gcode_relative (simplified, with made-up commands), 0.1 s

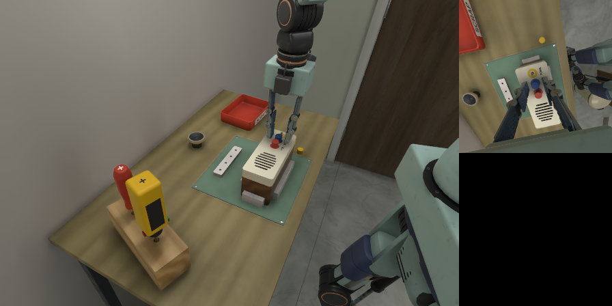R 333 -236 118, 0 0 -100, -97 26 0, 35. Camera 345 359 525, 15 -76 -64, -98 -21 2

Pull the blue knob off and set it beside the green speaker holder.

G91 G1 X0.0 Y0.0 Z0.0 A0.0 B0.0 C0.0 S0.1
